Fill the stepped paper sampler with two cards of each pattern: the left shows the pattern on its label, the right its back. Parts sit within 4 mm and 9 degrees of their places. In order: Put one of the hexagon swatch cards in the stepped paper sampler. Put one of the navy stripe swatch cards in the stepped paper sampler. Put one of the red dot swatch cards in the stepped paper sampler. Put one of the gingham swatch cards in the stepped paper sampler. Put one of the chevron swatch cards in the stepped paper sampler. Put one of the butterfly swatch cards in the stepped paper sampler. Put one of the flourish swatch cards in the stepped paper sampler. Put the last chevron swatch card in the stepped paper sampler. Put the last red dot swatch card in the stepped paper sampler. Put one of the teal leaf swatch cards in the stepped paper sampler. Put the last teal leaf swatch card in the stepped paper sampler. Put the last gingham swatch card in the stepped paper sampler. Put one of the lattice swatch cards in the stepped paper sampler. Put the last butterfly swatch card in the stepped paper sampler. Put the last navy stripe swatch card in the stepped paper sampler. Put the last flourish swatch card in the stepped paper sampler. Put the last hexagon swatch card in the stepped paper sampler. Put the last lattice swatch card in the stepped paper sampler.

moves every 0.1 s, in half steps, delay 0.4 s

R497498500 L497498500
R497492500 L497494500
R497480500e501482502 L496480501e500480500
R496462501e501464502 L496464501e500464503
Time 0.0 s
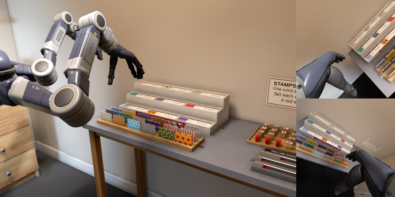C519 R474573503500600500576500565096t515488623i521606624m504606625r487607622l472604602e446569424 L423575610500600500424500435096t515512623i521394624m504394625r487393622l472396602e388572538

R496450501e501454502 L497450500e500454503
R496448501e502452503 L496448501e501452504
R497456500e502458503 L496456501e500458503
R497460500e501462502 L497462500e500462500
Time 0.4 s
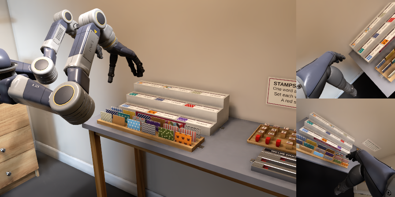C519 R474570503500600500576500565096t515488623i521606624m504606625r487607622l472604602e447567424 L423572610500600500424500435096t515512623i521394624m504394625r487393622l472396602e388570538

R497468500e500468500 L497470500e500468500
R497484500e499482498 L497484500e499482498
hold
hold
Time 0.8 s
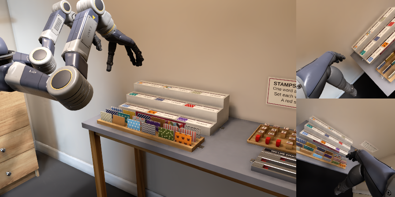C519 R474560503500600500576500565096t515488623i521606624m504606625r487607622l472604602e447557424 L423562610500600500424500435096t515512623i521394624m504394625r487393622l472396602e388560539

hold
hold
R496496501
B503495505
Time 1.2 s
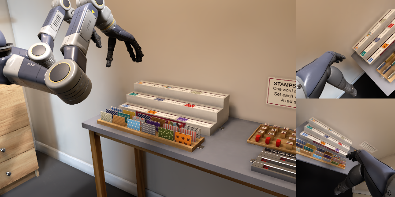C519 R474557503500600500576500565096t515488623i521606624m504606625r487607622l472604602e446552424 L423559610500600500424500435096t515512623i521394624m504394625r487393622l472396602e388556538

B510487513
B518476523
B525467532
B530460539
B535455544
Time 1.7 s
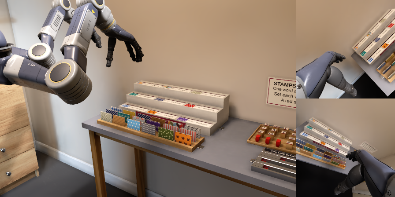C519 R474557503500600500576500565096t515488623i521606624m504606625r487607622l472604602e447552424 L423559610500600500424500435096t515512623i521394624m504394625r487393622l472396602e388556538

B538451548
B539450550
B538451549
B536454546
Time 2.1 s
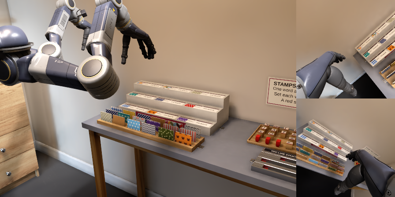C519 R486557512500600500571500571096t515488623i521606624m504606625r487607622l472604602e469552432 L427559614500600500429500429096t515512623i521394624m504394625r487393622l472396602e399556540

B532459542
B526466535
B520474526
B513483517
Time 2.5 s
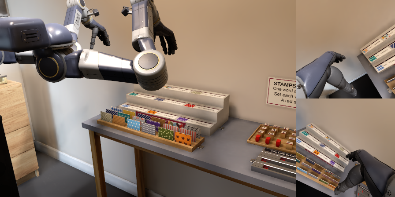C519 R511557531500600500558500581096t515488623i521606624m504606625r487607622l472604602e503552448 L436559622500600500442500419096t515512623i521394624m504394625r487393622l472396602e418556544

B505492508
hold
hold
hold
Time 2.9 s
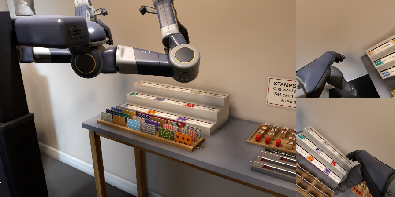C519 R525557547499600500549500587096t515488623i521606624m504606625r487607622l472604602e525552463 L440559630500600500451500413096t515512623i521394624m504394625r487393622l472396602e430556550

hold
hold
hold
hold
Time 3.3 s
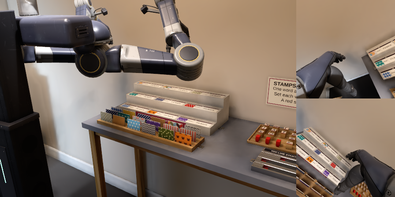C519 R525557548500600500548500588096t515488623i521606624m504606625r487607622l472604602e528552465 L439559630500600500452500412096t515512623i521394624m504394625r487393622l472396602e432556550

hold
R496498498
Ri501500500r500494501l500499500
Ri502500500m501500500r500467498l502482507
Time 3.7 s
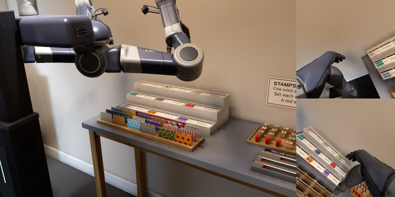C519 R526557549500600500548500588096t515488623i521606624m504606625r487607622l472604602e528552465 L440559630500600500452500412096t515512623i521394624m504394625r487393622l472396602e432556550

Rm502500500r502438474l505451500
Ri502500500m502500500r502445453l507438474
Rr503470452l505457455
Rl503484459
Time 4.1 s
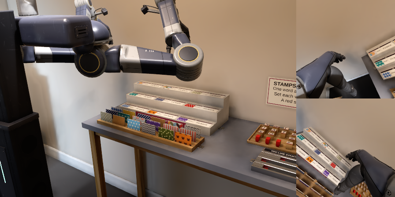C519 R525557549500600500548500588096t515488623i521606624m504606625r487605622l472604602e528553465 L439559630500600500452500412096t515512623i521394624m504394625r487393622l472396602e432556550

Rl500499480
hold
R497498500498494501500t500507501i500490501m500492500r500501496l500501498 L494500499
R497498500498480504500t500512501i500485501m500488500 L488502497
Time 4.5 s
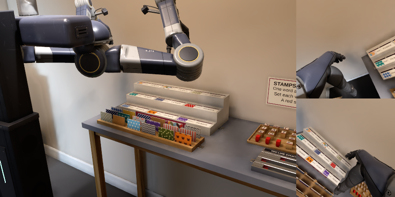C519 R526557549500600500548500588096t515488623i524605624m506606625r490541579l478539581e528553465 L440559630500600500452500412096t515512623i521394624m504394625r487393622l472396602e432556550

R497498500496468505500t500512501i500487500m500488500 L477502492
R497498500496462505500t500513500i500489500m500488500 L466504488
R498500501495460506500t500512500i500488500m500488500 L454506484
R497502502495458506500t500513500i500488500m500488500 L441508481
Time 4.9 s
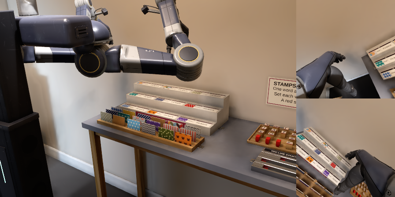C519 R526557549499600499546501589096t515489623i524603625m506605625r490540569l478538561e528553465 L439559630500600500452500412096t515512623i521394624m504394625r487393622l472396602e432556550

R496504505495456506500t500512500i500488500m500488500 L432510478
R497510510492454506500t500511500i500488500m500488500e502498530 L424512477e500496500
R496518515491450504500t500510500i500488500m500488500e502488530 L418512476e509470486
R497526520491448504500t500509500i500488500m500488500e502480530 L413512472e511450482
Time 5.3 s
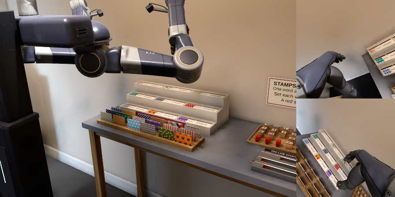C519 R526557549496600496525505597070t515504624i524587625m506590625r490541566l478539560e528555467 L434560628500600500452500412096t515512623i521394624m504394625r487393622l472396602e432558550

R496530522491448504500t500510500i500494500m500488500e501482539 L409512470e511438485
R494536526490448503500t500510500i500495500m500495500e500476544 L407514471e504440495
R495542531488448501500t500504500m500496500e497478554 L407516471e496442508
R496546532489446498500t500504500e493482562 L407514471e489440518
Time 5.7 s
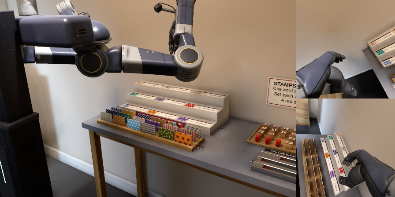C519 R525560551494599488485511598036t515520624i524569626m506573625r490541566l478539560e529555473 L417563623501600500452500412096t515512623i521394624m504394625r487393622l472396602e432557549

R495550534489444498500t500502499i499498499m500497499r500500499l501500499e489480567 L411514473e485440523
R496552535489444498500t500502500i499500500m500499500r500499500l501500500e484488573 L416514472e478460538
R496556535489446495500t500501500e479498580 L420512475e476466542
R494560536491444494500i500501500e475504580 L426510477e474456536
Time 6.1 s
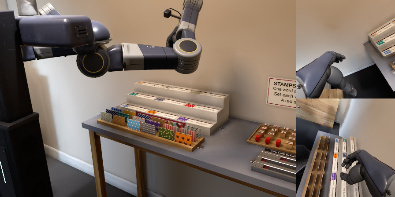C519 R525568556498597477448518583017t515530625i524561626m506563626r490541566l478539560e528550482 L398566616501600500452500412096t515512623i521394624m504394625r487393622l472396602e433543548

R494560536491444494500 L436508480e473460534
R493562535491446491500i501500500 L447508482e478478534
R494562532493446490500r500501500 L459506485e480490530
R494560532494446492500 L471504491e488496521
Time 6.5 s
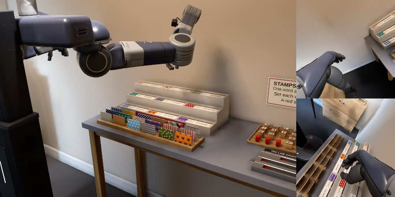C519 R526578563508595471422524557014t515532624i523560625m506561625r490540566l479539560e525548498 L382569611501600500452500412096t515512623i521394624m504394625r487393622l472396602e428533555

R495558531494448492500 L484502495
R496556528496450491500 L492500496
R495552524497452490500
R495548521497454490500
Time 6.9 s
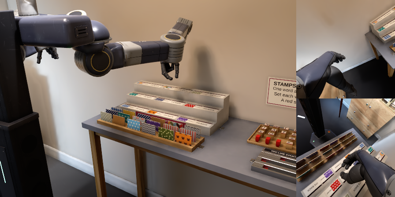C519 R525594572528592472406532514014t515532624i524561625m506561626r490540566l479539560e518549514 L368571607500600500452500412096t515512623i521394624m504394625r487393622l472396602e423526563

R497542517497456490500
R497534512499458491500
R496526508500460493500
R495518504500464493500
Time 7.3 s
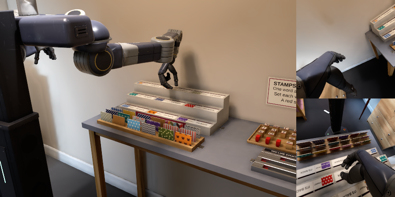C519 R525606579543589482410538477014t515532624i524561625m506561626r490540567l479539560e510552525 L366572606500600500452500412096t515512623i521394624m504394625r487393622l472396602e421526565

R497510500501472494500e505498496
hold
hold
hold
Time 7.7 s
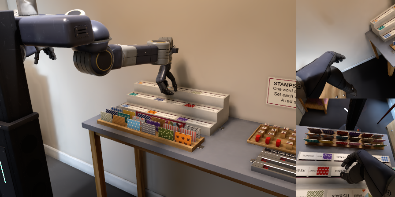C519 R525614583552585496425543450014t515532624i524561625m506561626r490540567l479539560e507555528 L366572606500600500452500412096t515512623i521394624m504394625r487393622l472396602e421526564

hold
hold
R498498497 L498498497
R496496495
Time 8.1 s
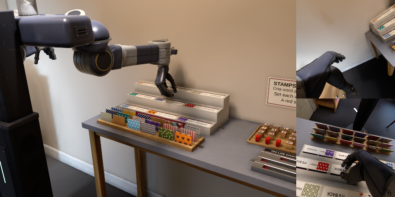C519 R525616583554584503433545441014t515532624i524561625m506561626r490540567l479539560e508555526 L366572606500600500452500412096t515512623i521394624m504394625r487393622l472396602e421526564

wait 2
R499500498 L496500498
R499498496
R497490480499496508500
R495482459499490518500
